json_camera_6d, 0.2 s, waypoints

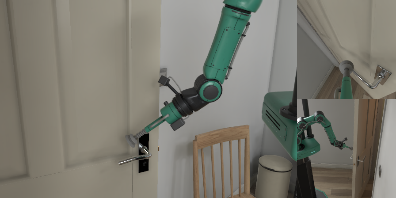R -54 124 847, -79 57 22, 22 -6 97, 40. Camera 1377, 1 -96 -27
{"arm": {"position": [-0.054, 0.124, 0.847], "rotation": [-0.565, -0.821, 0.078, 0.221, -0.060, 0.973], "gripper": 0.040}}

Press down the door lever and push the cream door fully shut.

{"arm": {"position": [-0.055, 0.124, 0.847], "rotation": [-0.566, -0.821, 0.077, 0.220, -0.060, 0.974], "gripper": 0.040}}
